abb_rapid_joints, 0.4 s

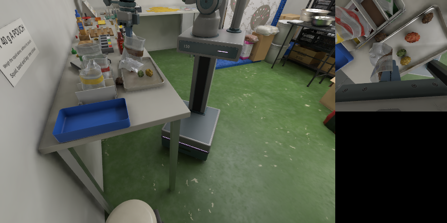R joints 92 76 95 118 100 -85 104, 429 -260 1014, 7 -5 -100, -97 -23 -6, 0. Torso joints 600. Base. Camera 1029 191 1236, -69 -30 -66, -40 92 0
MoveAbsJ [92.3,76.5,94.7,118.3,99.5,-85.4,103.6], vmax, fine, tool0;
g_MoveTo 0.3;
Set_torso [599.7];
Set_base [0.0,0.0,0.0];

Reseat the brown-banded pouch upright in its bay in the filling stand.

g_MoveTo 0.0;
Set_base [0.2,0.0,0.0];
